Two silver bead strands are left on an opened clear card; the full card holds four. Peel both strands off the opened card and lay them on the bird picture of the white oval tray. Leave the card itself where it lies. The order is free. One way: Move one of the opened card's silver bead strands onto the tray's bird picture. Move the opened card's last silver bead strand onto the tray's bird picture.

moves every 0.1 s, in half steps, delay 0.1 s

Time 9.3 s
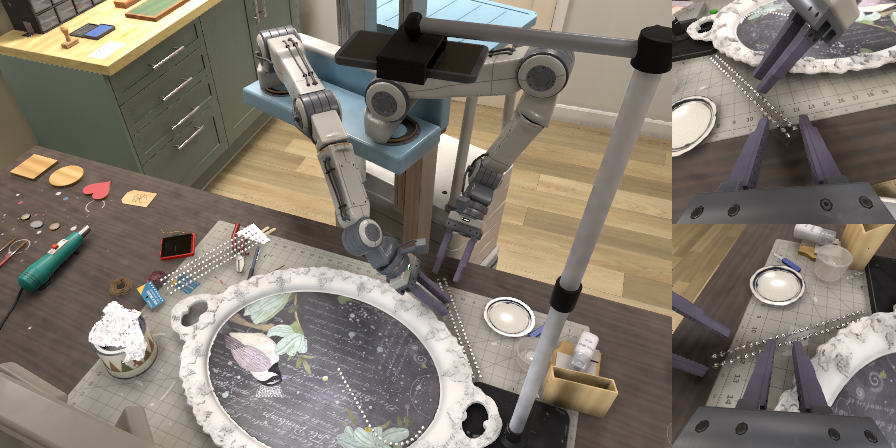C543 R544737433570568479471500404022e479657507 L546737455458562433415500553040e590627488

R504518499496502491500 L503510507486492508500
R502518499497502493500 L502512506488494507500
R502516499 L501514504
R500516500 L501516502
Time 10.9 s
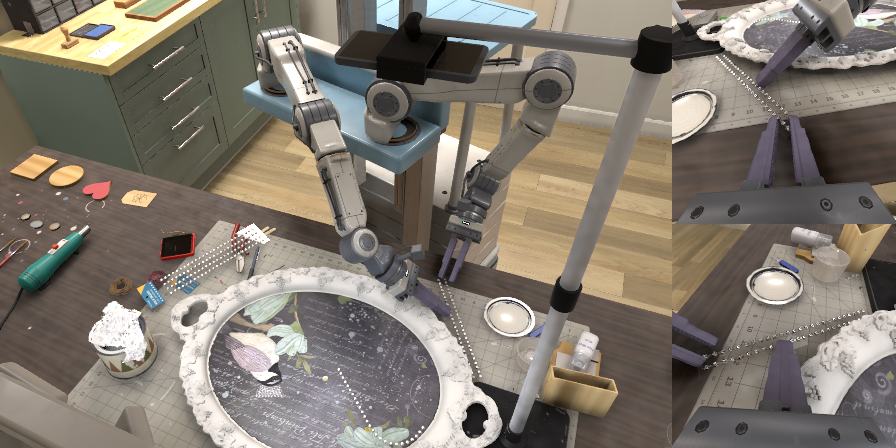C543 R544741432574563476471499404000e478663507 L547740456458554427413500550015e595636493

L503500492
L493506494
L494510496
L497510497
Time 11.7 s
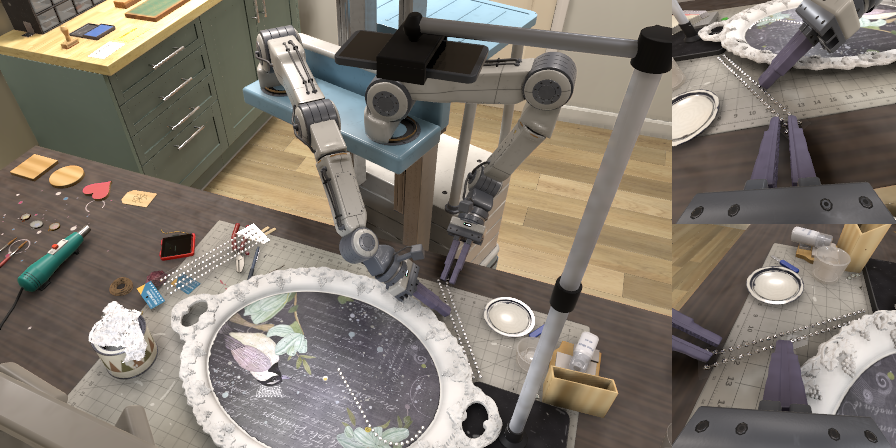C543 R544741433574563477471499404000e478663507 L547741454458554427413500550007e595636492

hold
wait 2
L503500497507500495500
L503492497512500493500
L504486494519502488500
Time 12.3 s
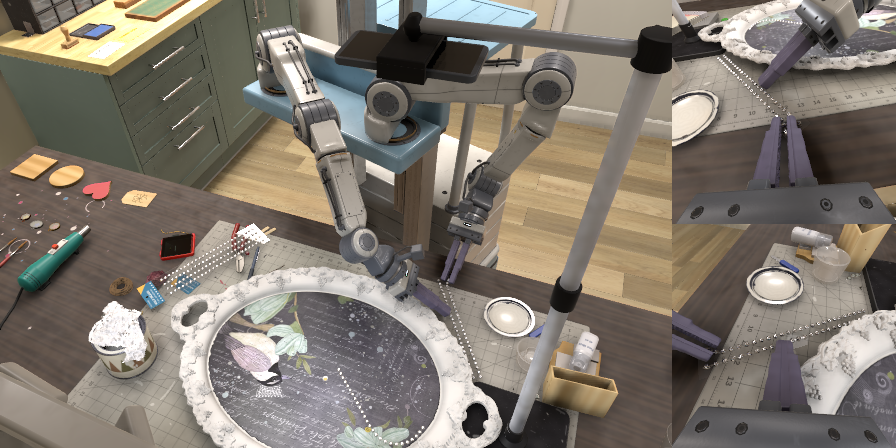C543 R544741433574563477471499404000e478663507 L547741454458554427414500550007e595636492

L503480492521504488500
L503480492523504487500
L503480490522504485500
L503478490526506484500
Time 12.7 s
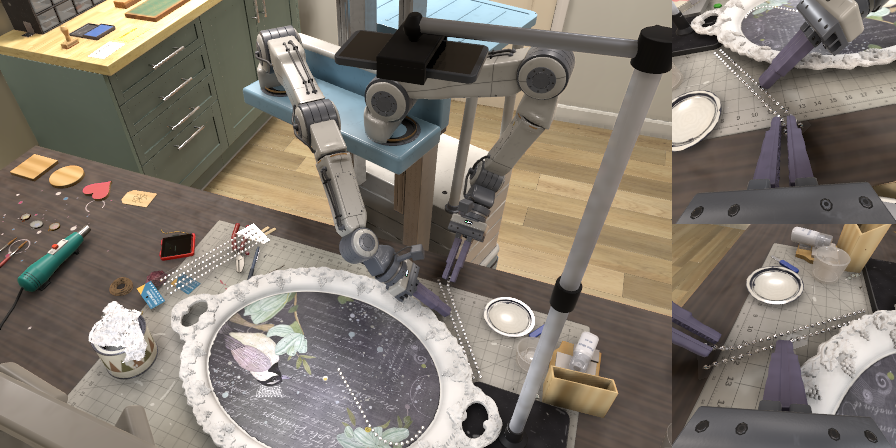C543 R544741432574563477471499404000e478663507 L548738454460564434414500552007e589626487

L503476490527506481500
L503476492529508480500
L505474492531508480500
L505474492531508480500
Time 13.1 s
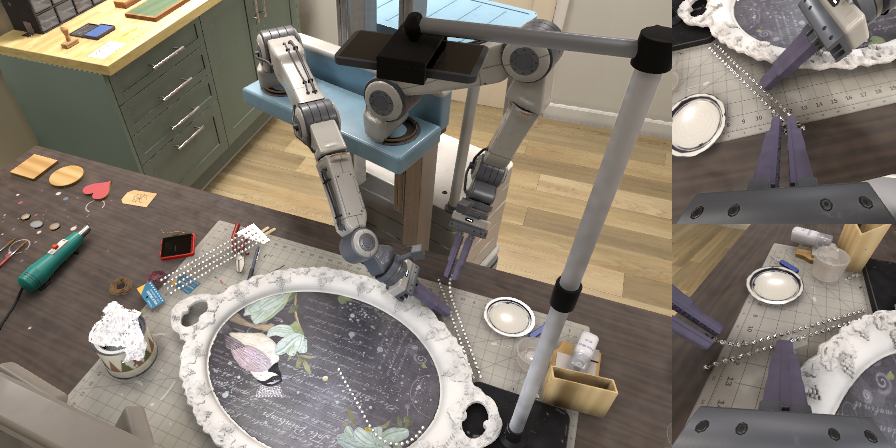C543 R544741432574563477471499404000e478663507 L548735452465576445416500554007e578614482

L505472490531508480500
L504470488531506480500
L504470488530506478500
L506468487530506478500
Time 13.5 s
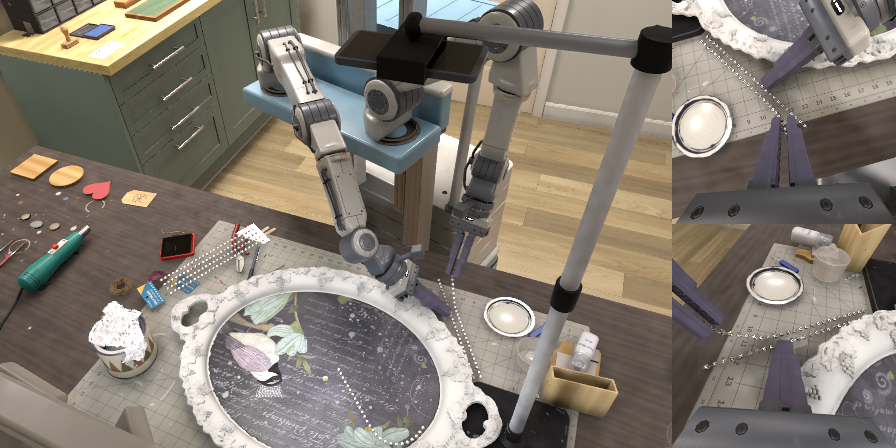C543 R544741432574563477471499404000e478663507 L549731451471587460419500558007e565602479

L506468487530506478500
L508466486526506479500
L509464484523504481500
L507462480520502484500
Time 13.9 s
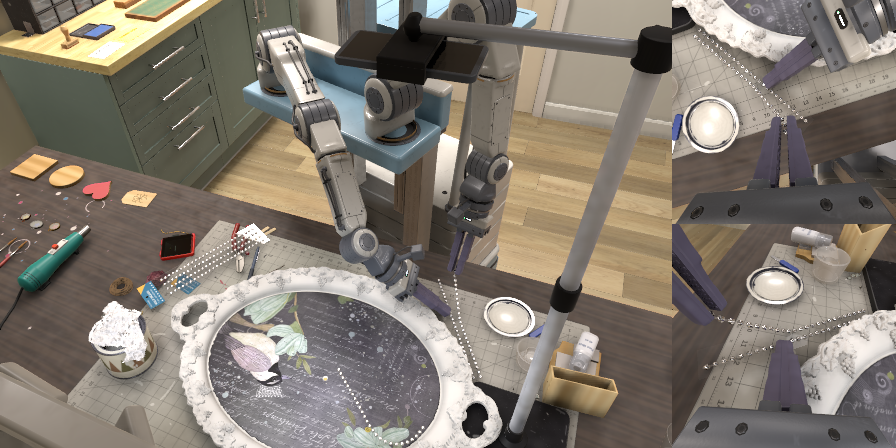C543 R544741432574563477471499404000e478663507 L550726449481595476421499561007e552594479

L507460478518500485500
L507460478517498487500
L507458478517498487500
L509456477517498487500
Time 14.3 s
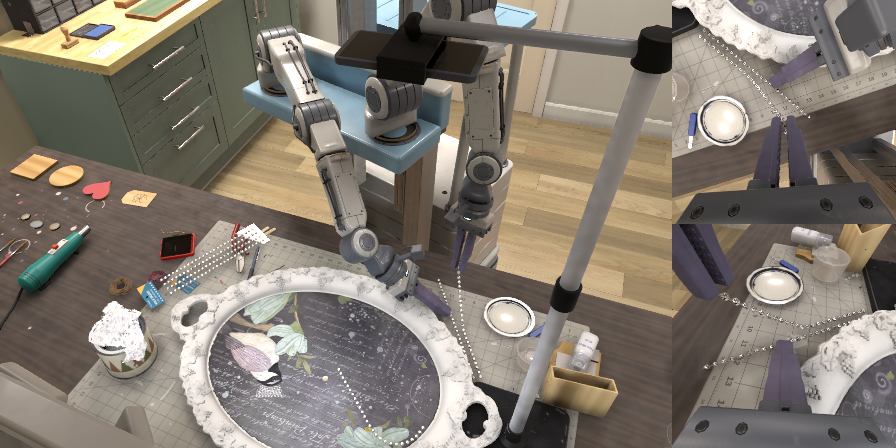C543 R544741432574563477471499404000e478663507 L550719446488598486421500562007e544589481

L508456476515500488500
L508456471511500489500
L506456466
L507456461
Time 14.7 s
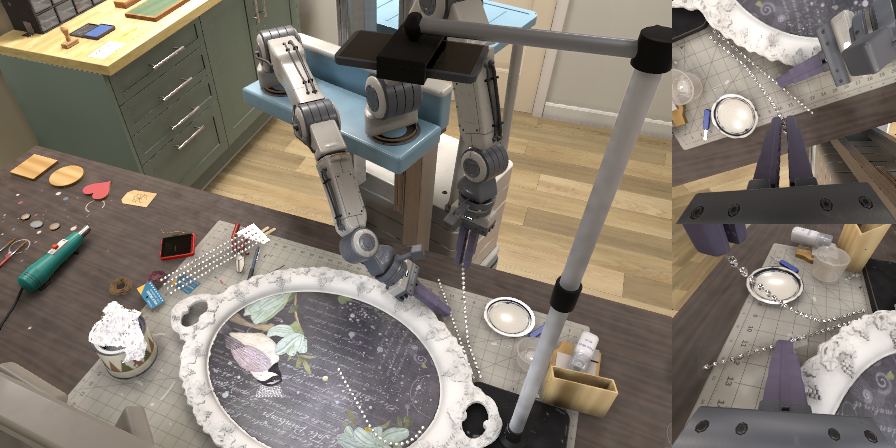C543 R544741432574563477471499404000e478663507 L551713442494600493421500562007e539587482

L503456458
L503456458
L503454456
L504452454
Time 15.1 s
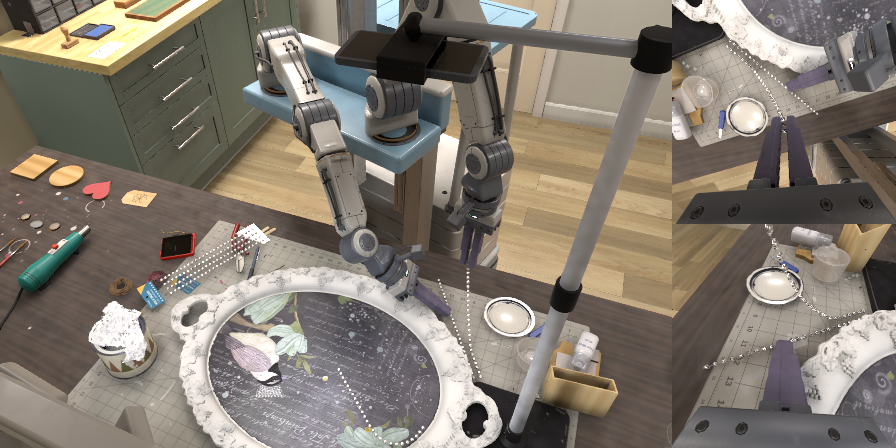C543 R544741432574563477471499404000e478663507 L552706436496600495421500562007e537586483

L504452454
L503452452
L503452452
L505450451
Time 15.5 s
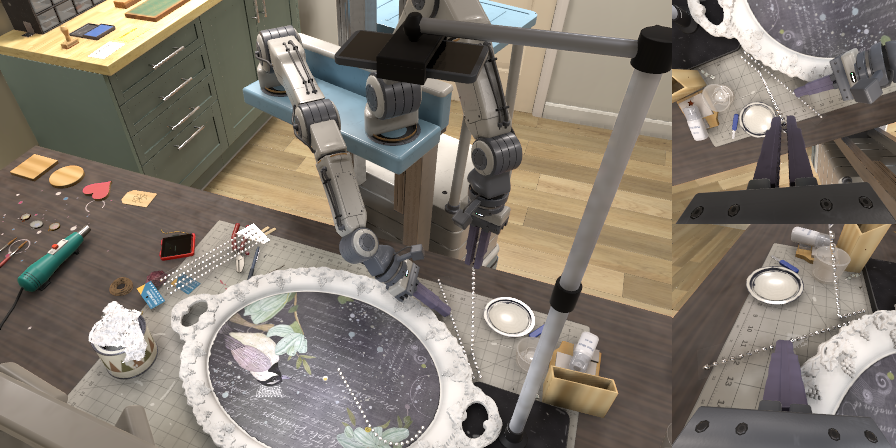C543 R544741432574563477471499404000e478663507 L553698429496600495421500562007e536585483

L506448453
L510446458
L514444465
L517452472
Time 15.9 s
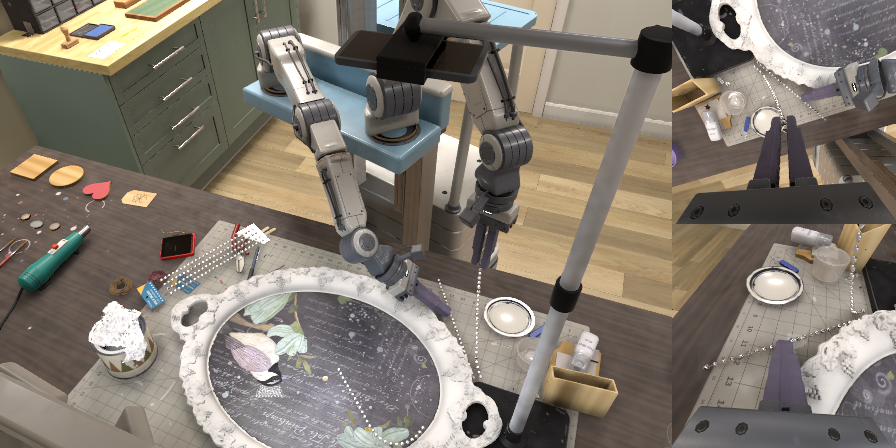C543 R544741432574563477470499404000e478663507 L554690422496600494421500562007e536586483

L516462479
L510478486
L505488492
L503496497
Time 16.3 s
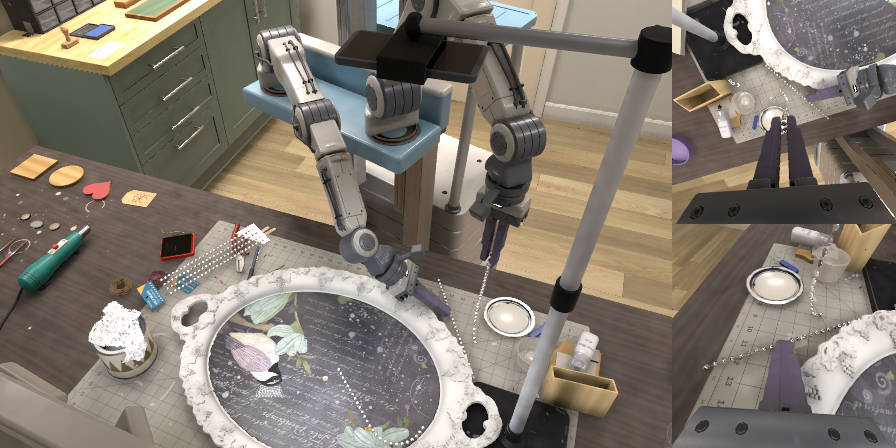C543 R544741432574563477471499404000e478663507 L556683418496600494421500562007e536586482

hold
hold
hold
hold
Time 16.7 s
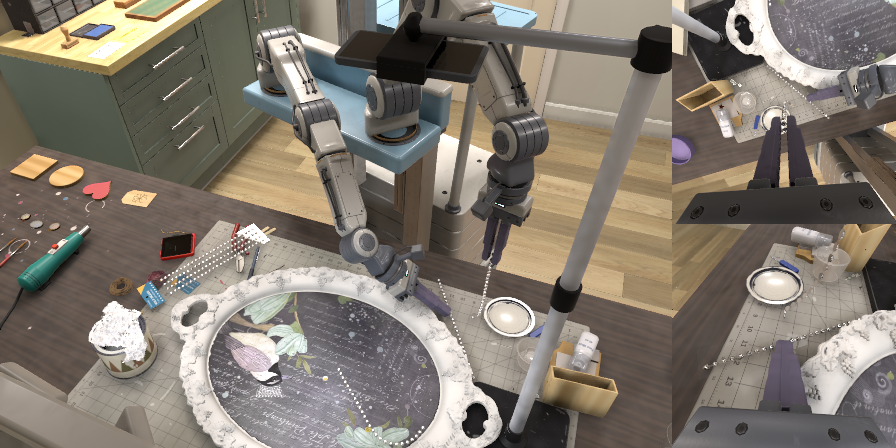C543 R544741432574563477471499404000e478663507 L556683418496600494421500562007e536586482

L497482499
L495464498
L486450497500504500500
L476446494500508500500
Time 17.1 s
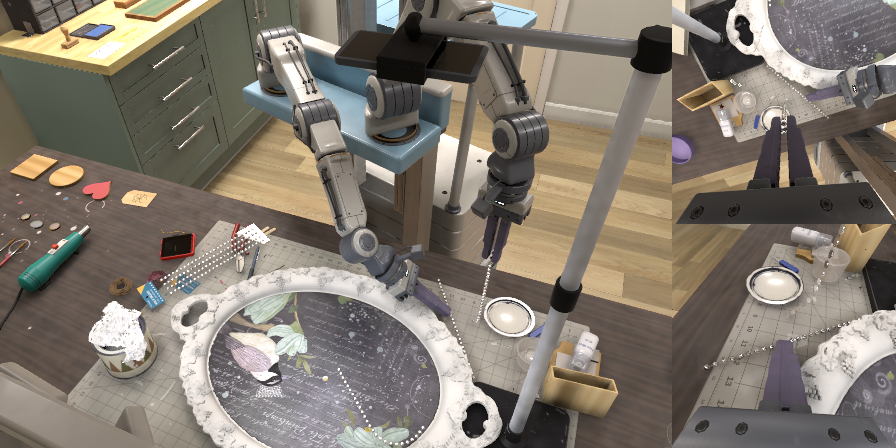C543 R544741432574563477471499404000e478663507 L556681418496600494421500562007e536585483

L458446490500514500500
L442446488500520500500
L423446482500526500500
L405450481501532502500
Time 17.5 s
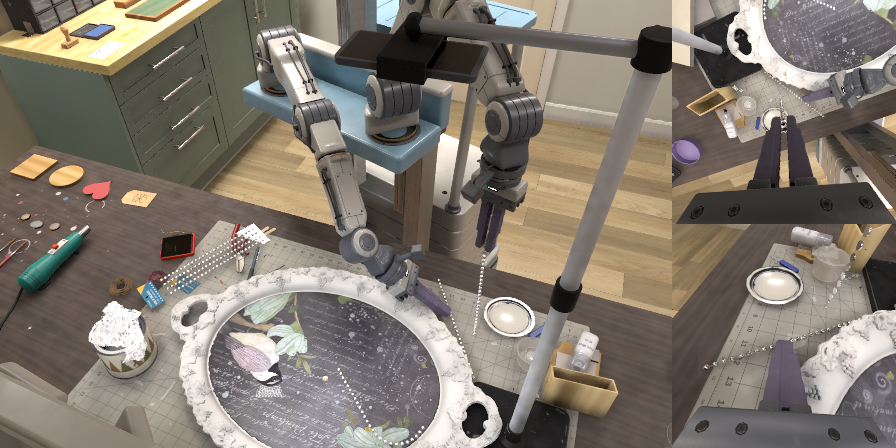C543 R544741432574563477471499404000e478663507 L551672416496600495425500566007e533584486

L387462479501540502500
L371476481501544502500
L359490483500550500500
L352498488500552500500
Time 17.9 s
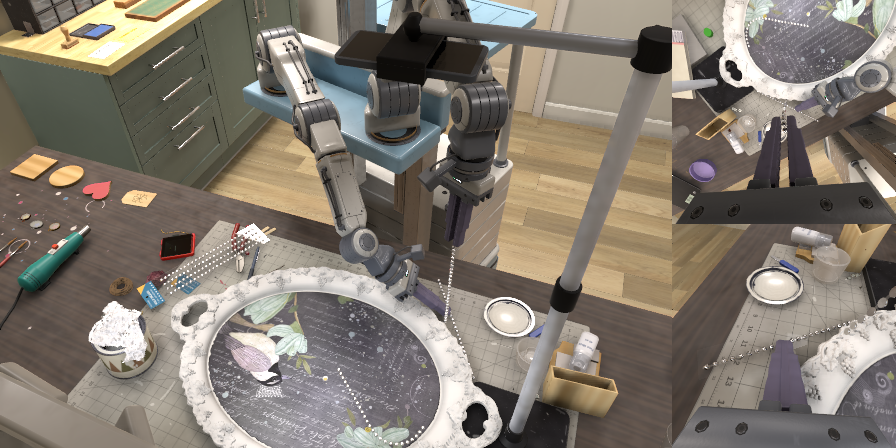C543 R544741432574563477471499404000e478663507 L535666413495600496439500579007e527583486

L349504496500552500500
L348506505501552502500
L347508514501552502500
L348510522501554502500
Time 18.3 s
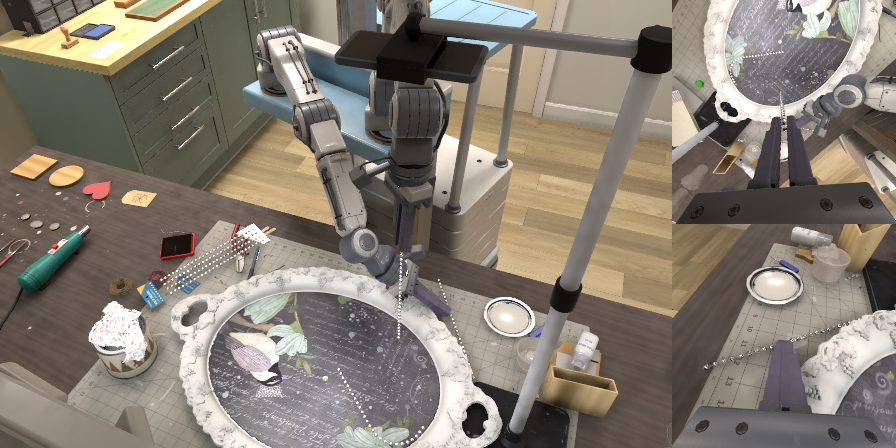C543 R544741432574563477471499404000e478663507 L512666412494600497464500593007e519583484

L348512528501554502500
L350514534501554502500
L350514538501552502500
L350514540500552500500
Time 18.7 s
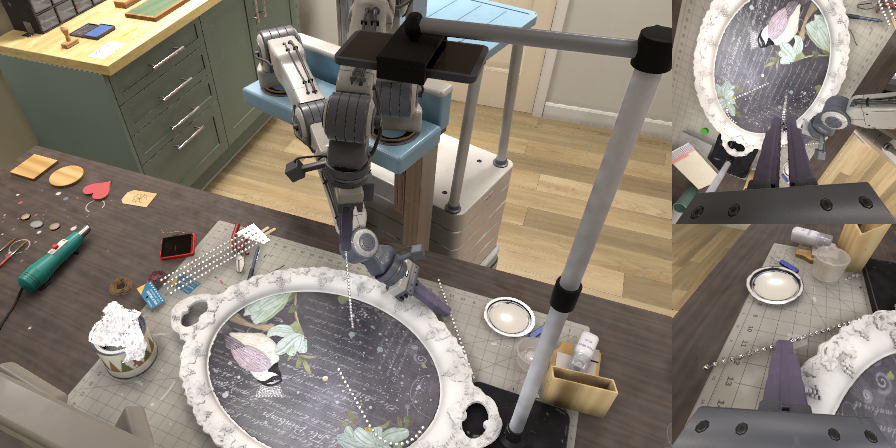C543 R544741432574563477471499404000e478663507 L488667416493600500492500600007e510584484

L350514540500552500500
L357516540500552500500
L372518534501550502500
L392524526501544502500
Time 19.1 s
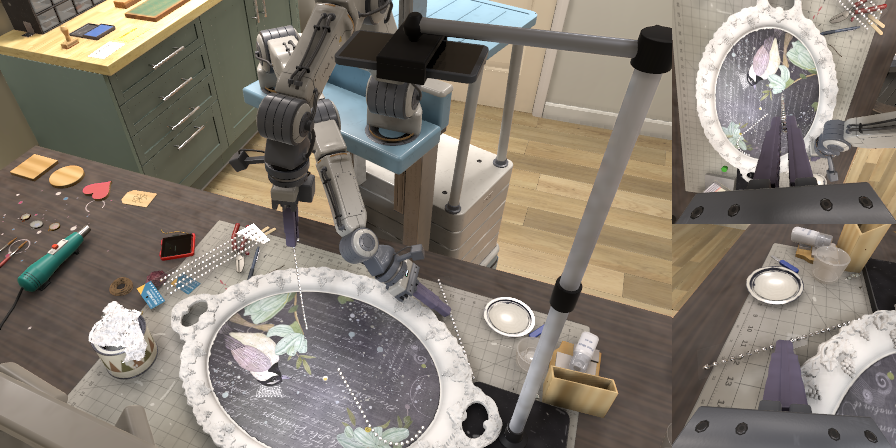C543 R544741432574563477470499404000e478663507 L465669422494600502520500598007e501586484

L423530517501538502500
L453536505501532502500
L487544494499524503500
L518550485501516502500
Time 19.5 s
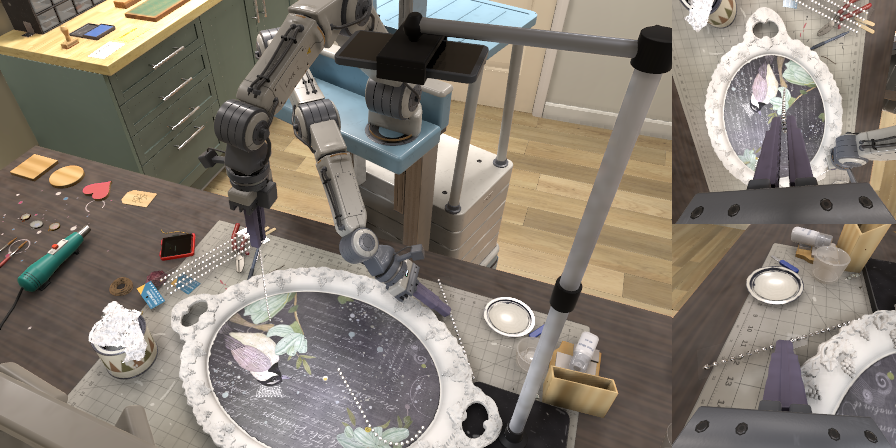C543 R544741432574563477471499404000e478663507 L450674425494600503541499591007e493590482

L550562474
L575570467501502502500
L594580460501498502500
L606588457501494504500
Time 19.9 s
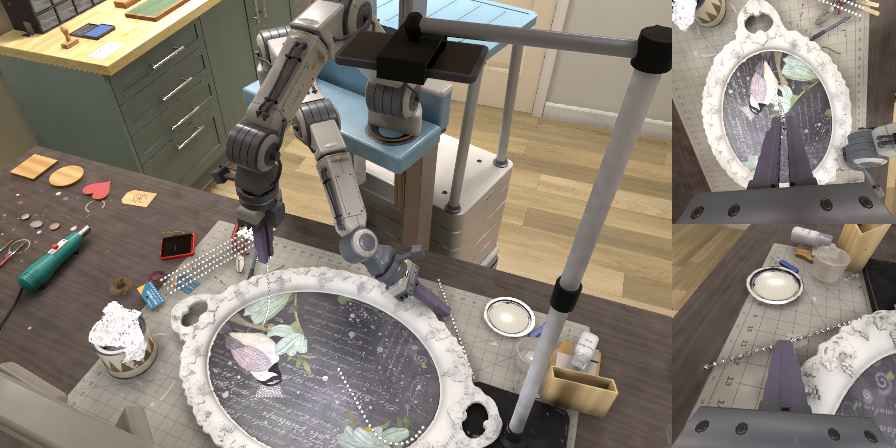C543 R544741432574563477470499404000e478663507 L455682422493600504547500588007e494592478

L610594456501492504500
L610598456502492506500
L606600457503492507500
L600602460504492511500
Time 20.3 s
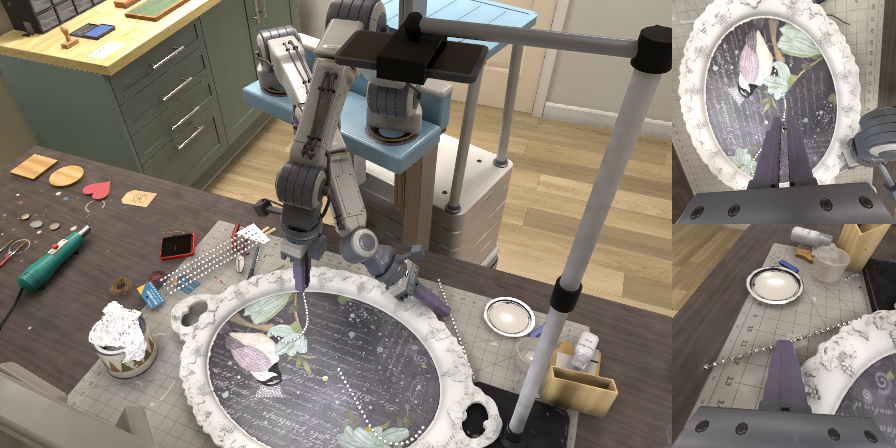C543 R544741432574563476470499404000e478663507 L472696416491599505545500590007e500595471

L598602460506492517500
L595600464508490521500
L593596464510490526500
L590592466511490530500
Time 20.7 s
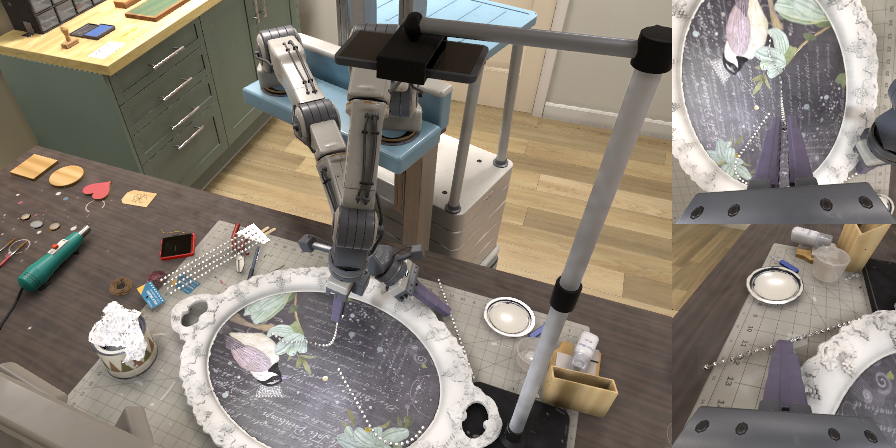C543 R544741432574563476470499404000e478663507 L487712410483598508541500591007e509604461

L586588467514490535500
L580584469515490539500
L573574472513492540500
L565566475512492538500
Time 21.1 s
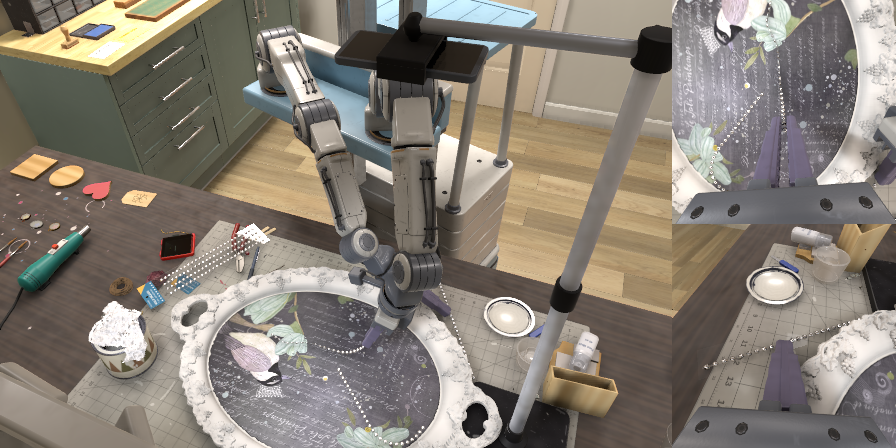C543 R544741432574563476470499404000e478663507 L501726404465593513535500593007e522618450

L554554479510494532500
L545546483511494528500
L535536486509496522500
L528528489506496517500
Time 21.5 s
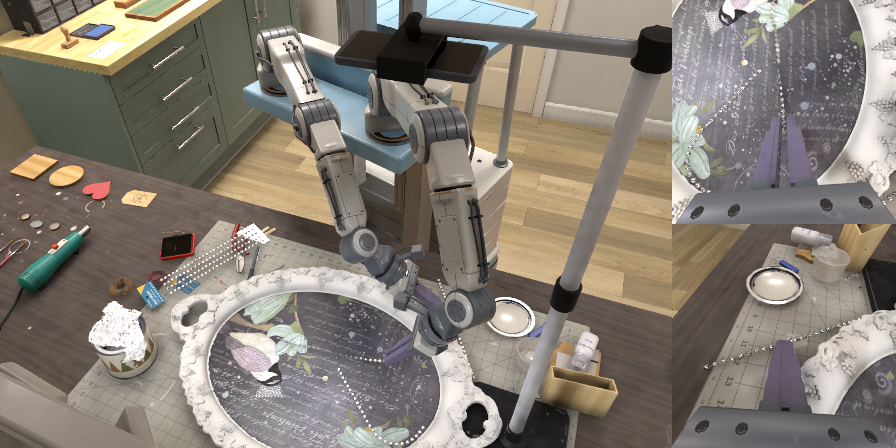C543 R544741432574563476470499404000e478663507 L510735401448584518532500595007e534635445

L519518493
hold
hold
hold
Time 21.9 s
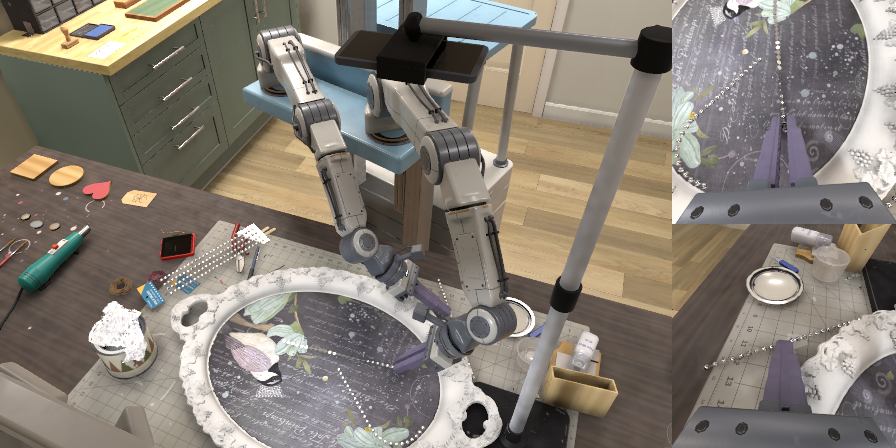C543 R544741432574563477470499404000e478663507 L514739399442579519530500595007e539643444

hold
R497510508 L499500498500500500516
R497500508 L499498498
R496498506 L500488500500498500500
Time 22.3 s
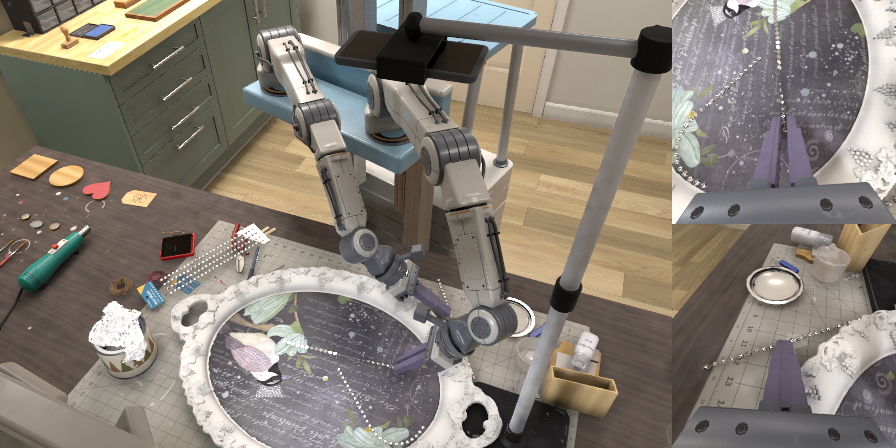C543 R544741433574563477471499404000e478663507 L514739399442579519530500595007e539644444

R497496503 L503476503500494500500
R498498501 L513458512501484502500
R498502501 L525446520501472502500
R500506500 L540442532499462503500
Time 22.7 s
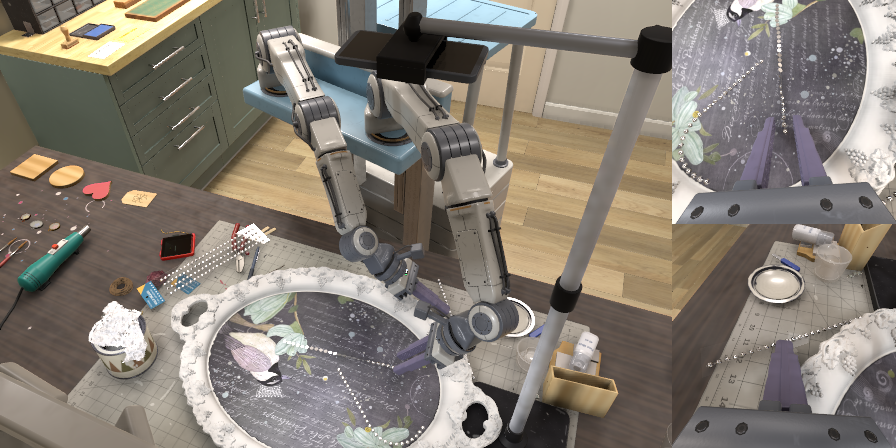C543 R544740433573564477471500404000e478661507 L514736400441579517528500596023e539640445

R500512500 L552446540499454503500
R500514500 L562458549500452504500
R499518503 L568470553500450506500
R499520503 L574482559500450506500
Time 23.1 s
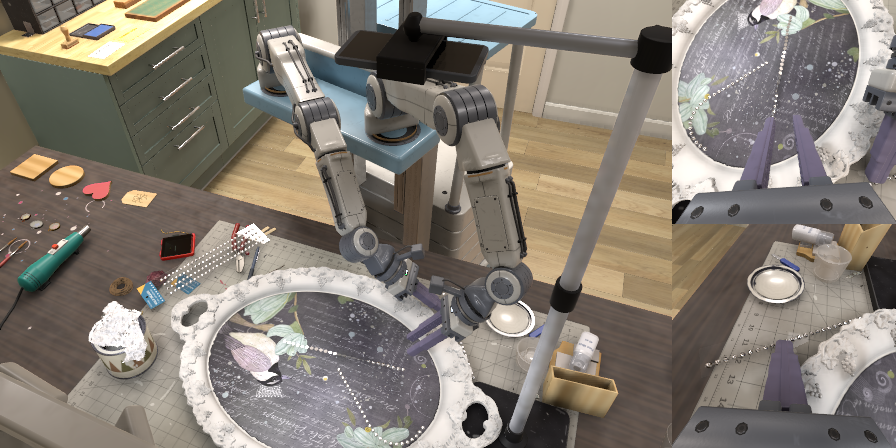C543 R544741433574564477471500404000e478662507 L521728405437578503506501600023e545625451

R498520505 L577490562498450507500
L581496565498450507500
L583498567498450507500
L583498567499450509500
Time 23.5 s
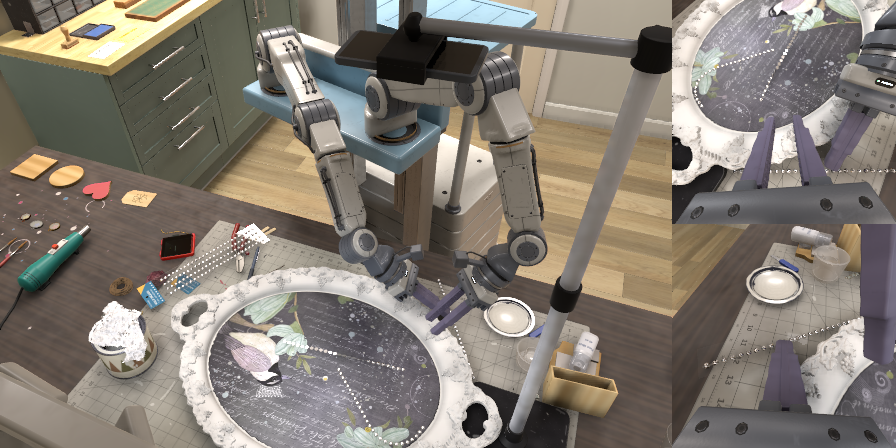C543 R544741432574563477471499404000e477663507 L533725415436575485479501598023e555616460

L583498565499450509500
L574502566497452510500
L562504566495452508500
L536508567493452509500
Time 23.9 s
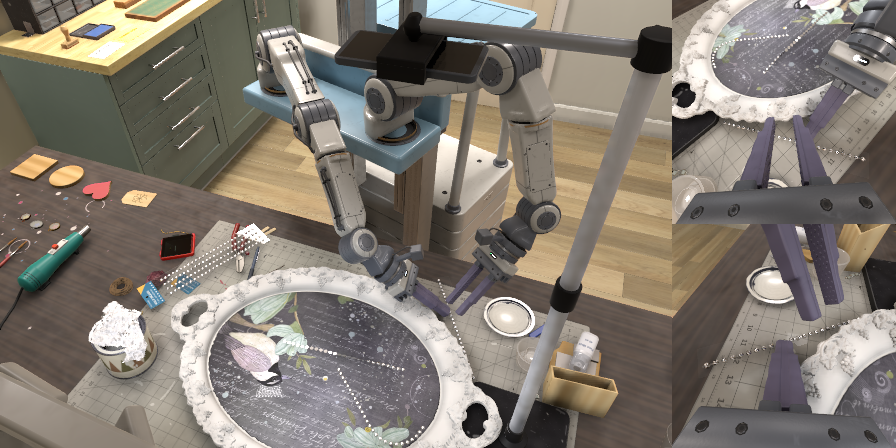C543 R544741432574563477471499404000e477663507 L546725425439572467453500588023e566613469

L510512567493452509500
L492516567491452510500
L483520567489452511500
L479522568489452511500
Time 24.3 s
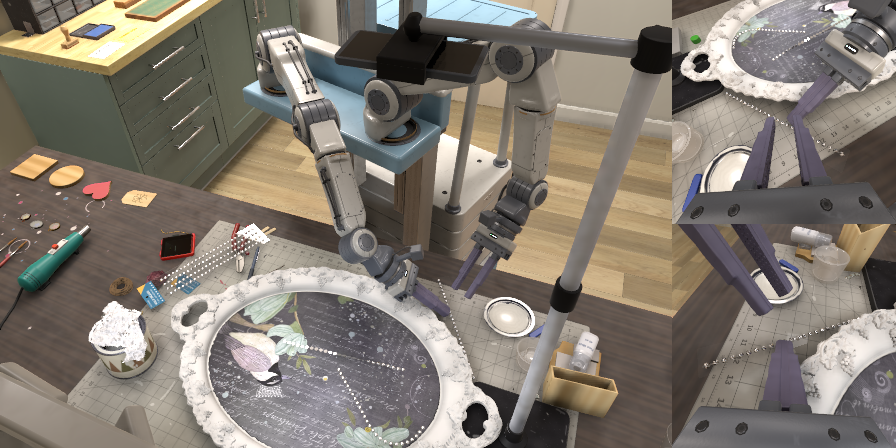C543 R544741432574563477471499404000e477663507 L550727435446567449432501573023e573612477

L478524566489452511500
L477530564488452509500
L480538561488452507500
L483546551489458504500
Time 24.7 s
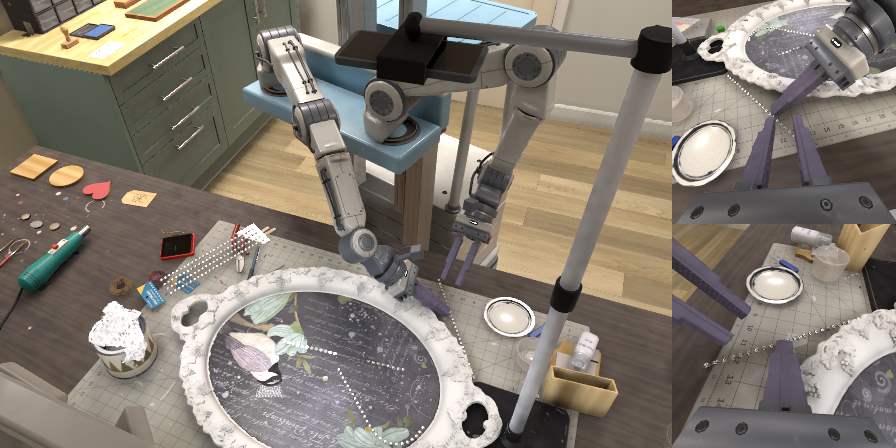C543 R544741432574563477471499404000e477663507 L546730446458560432415500553023e583619483

L489548538493464503500
L492544524494474502500
L496536512496482501500
L498530505498490501500
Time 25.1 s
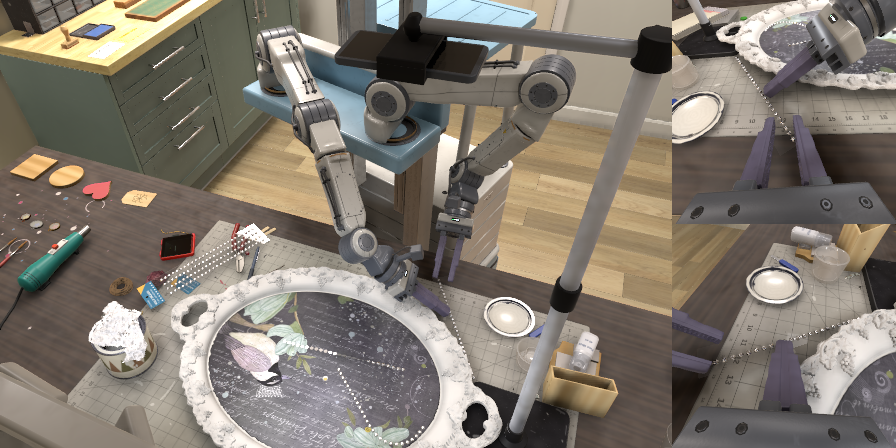C543 R544741432574563477470499404000e477663507 L544737453472555422406500534023e592637487

L501524502500494500500
L500516500500496500500
hold
hold
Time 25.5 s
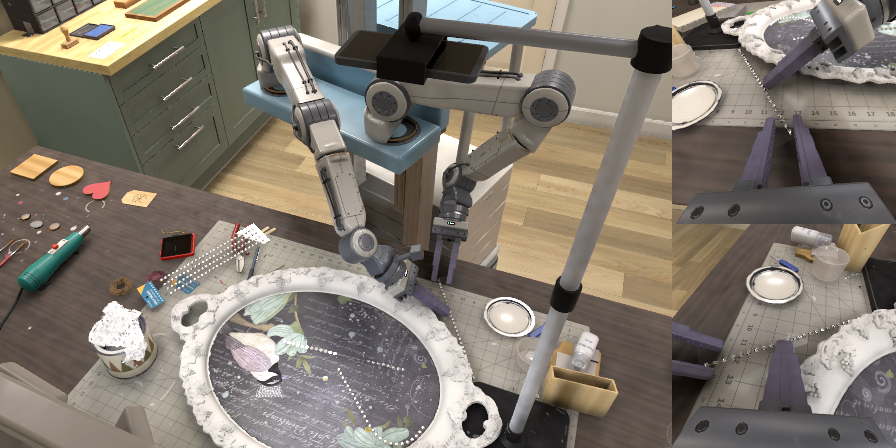C543 R544741433574563477470499404000e477663507 L544740454475554420404500529023e594644488

hold
hold
L502508499503500501477
hold
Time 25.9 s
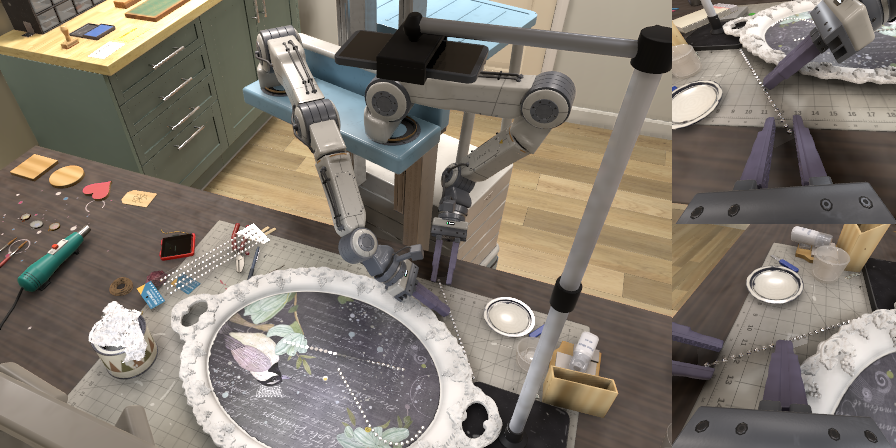C543 R544741432574563477470499404000e477663507 L544741454476553419404500529023e595645488

hold
hold
L506504498507502495500
L509498496512504493500
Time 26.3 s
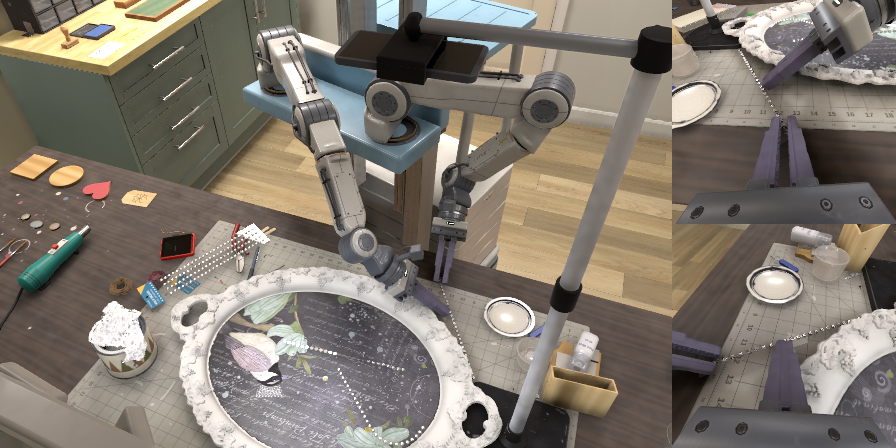C543 R544741433574563477470499404000e477663507 L543740454475553419404499529008e595645488

L512492493519508493500
L514486492522510491500
L514482492524512491500
L514482492527514487500
